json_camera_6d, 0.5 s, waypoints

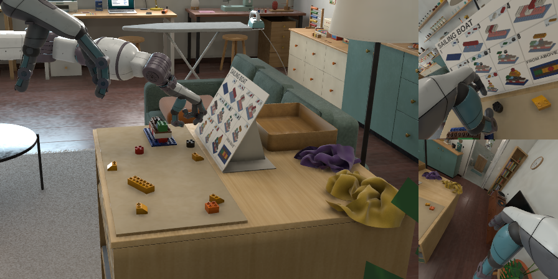R -264 -99 979, -3 94 34, 100 3 0, 119, tips 21 -14 152, 30 130 154, 6 130 155. L -78 -51 2002, -3 94 34, -83 17 -53, 23, tips 25 -28 133, 25 -88 136, 9 -54 93. Base. Camera 736, 2 -94 -35
{"right": {"position": [-0.264, -0.099, 0.979], "rotation": [0.014, -0.340, 0.940, 0.999, 0.034, -0.003], "gripper": 0.119, "thumb": [0.021, -0.014, 0.152], "index": [0.030, 0.130, 0.154], "middle": [0.006, 0.130, 0.155]}, "left": {"position": [-0.078, -0.051, 2.002], "rotation": [0.561, 0.300, -0.771, -0.827, 0.172, -0.535], "gripper": 0.023, "thumb": [0.025, -0.028, 0.133], "index": [0.025, -0.088, 0.136], "middle": [0.009, -0.054, 0.093]}, "base": [0.000, 0.000, 0.000]}

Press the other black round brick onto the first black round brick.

{"right": {"position": [-0.264, -0.099, 0.979], "rotation": [0.014, -0.341, 0.940, 0.999, 0.034, -0.003], "gripper": 0.119, "thumb": [0.021, -0.014, 0.152], "index": [0.030, 0.130, 0.154], "middle": [0.006, 0.130, 0.155]}, "left": {"position": [-0.078, -0.028, 2.011], "rotation": [0.567, 0.302, -0.767, -0.823, 0.181, -0.538], "gripper": 0.023, "thumb": [0.025, -0.028, 0.133], "index": [0.025, -0.088, 0.135], "middle": [0.009, -0.054, 0.093]}, "base": [0.000, 0.000, 0.000]}
